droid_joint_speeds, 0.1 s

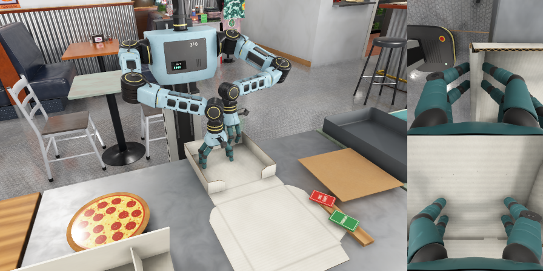R joints 76 12 -97 75 -101 77 -27, 487 -7 15, 1 0 -100, 3 -100 0, 99, tips 18 -58 131, 19 58 131, -19 59 130, -19 -60 131. L joints 61 40 -85 118 -121 87 79, 382 103 24, 8 0 -100, 100 3 9, 16, tips 19 18 129, 19 -14 128, -19 -15 128, -19 18 129. Torso joints 688. Base. Camera 1296 -306 622, -83 26 -50, 32 95 -5

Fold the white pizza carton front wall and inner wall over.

[0.00, 0.00, 0.00, 0.00, 0.00, 0.00, 0.00, 0.13, 0.000, 0.000, 0.000, 0.000, 0.000, 0.000, 0.000, 0.000, 0.000, 0.000, 0.000, 0.000, 0.00, 0.02, 0.02, -0.02, 0.05, -0.02, -0.04, 0.99, 0.000, -0.011, -0.006, 0.000, 0.011, -0.006, 0.000, 0.011, -0.010, 0.000, -0.011, -0.010, 0.000, 0.000, 0.000, 0.00]
